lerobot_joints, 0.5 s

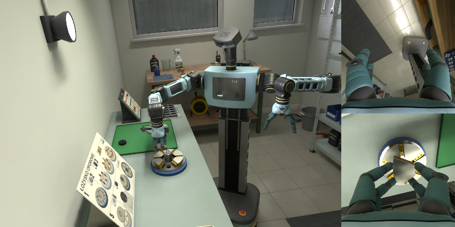R joints 79 36 -72 68 -101 102 13, 565 -254 134, -8 -2 -100, -95 -30 8, 39, tips 19 -16 130, 19 40 132, -19 29 132, -19 -10 129. L joints 138 86 -123 135 -77 99 -41, 331 300 208, 0 0 -100, 0 -100 0, 112, tips 19 66 131, 19 -66 131, -19 -66 131, -19 66 131. Torso joints 728. Base. Camera 1500 289 783, -82 -41 -40, -41 91 -8
{"right_j1.pos": 79.4, "right_j2.pos": 36.2, "right_j3.pos": -71.8, "right_j4.pos": 68.2, "right_j5.pos": -100.9, "right_j6.pos": 102.1, "right_j7.pos": 12.6, "right_grip.pos": 35, "right_thumb_x.pos": 19.1, "right_thumb_y.pos": -16.1, "right_thumb_z.pos": 130.3, "right_index_x.pos": 18.6, "right_index_y.pos": 39.6, "right_index_z.pos": 131.8, "right_middle_x.pos": -18.6, "right_middle_y.pos": 29.4, "right_middle_z.pos": 131.6, "right_ring_x.pos": -18.6, "right_ring_y.pos": -10.4, "right_ring_z.pos": 128.8, "left_j1.pos": 138.2, "left_j2.pos": 86.1, "left_j3.pos": -122.9, "left_j4.pos": 135.0, "left_j5.pos": -77.2, "left_j6.pos": 98.6, "left_j7.pos": -41.0, "left_grip.pos": 100, "left_thumb_x.pos": 18.6, "left_thumb_y.pos": 66.1, "left_thumb_z.pos": 131.0, "left_index_x.pos": 18.6, "left_index_y.pos": -66.1, "left_index_z.pos": 131.0, "left_middle_x.pos": -18.6, "left_middle_y.pos": -66.1, "left_middle_z.pos": 131.0, "left_ring_x.pos": -18.6, "left_ring_y.pos": 66.1, "left_ring_z.pos": 131.0, "t1.pos": 727.6, "forward.pos": 0.0, "left.pos": 0.0, "turn_left.pos": 0.0}

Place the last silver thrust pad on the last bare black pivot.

{"right_j1.pos": 78.2, "right_j2.pos": 22.4, "right_j3.pos": -74.9, "right_j4.pos": 52.6, "right_j5.pos": -104.0, "right_j6.pos": 96.1, "right_j7.pos": 6.9, "right_grip.pos": 22, "right_thumb_x.pos": 18.7, "right_thumb_y.pos": -6.2, "right_thumb_z.pos": 127.2, "right_index_x.pos": 18.6, "right_index_y.pos": 24.6, "right_index_z.pos": 130.7, "right_middle_x.pos": -18.6, "right_middle_y.pos": 23.1, "right_middle_z.pos": 130.5, "right_ring_x.pos": -18.6, "right_ring_y.pos": -1.3, "right_ring_z.pos": 124.7, "left_j1.pos": 138.3, "left_j2.pos": 86.3, "left_j3.pos": -122.9, "left_j4.pos": 135.2, "left_j5.pos": -77.1, "left_j6.pos": 98.7, "left_j7.pos": -41.0, "left_grip.pos": 100, "left_thumb_x.pos": 18.6, "left_thumb_y.pos": 66.1, "left_thumb_z.pos": 131.0, "left_index_x.pos": 18.6, "left_index_y.pos": -66.1, "left_index_z.pos": 131.0, "left_middle_x.pos": -18.6, "left_middle_y.pos": -66.1, "left_middle_z.pos": 131.0, "left_ring_x.pos": -18.6, "left_ring_y.pos": 66.1, "left_ring_z.pos": 131.0, "t1.pos": 727.7, "forward.pos": 0.0, "left.pos": 0.0, "turn_left.pos": 0.0}
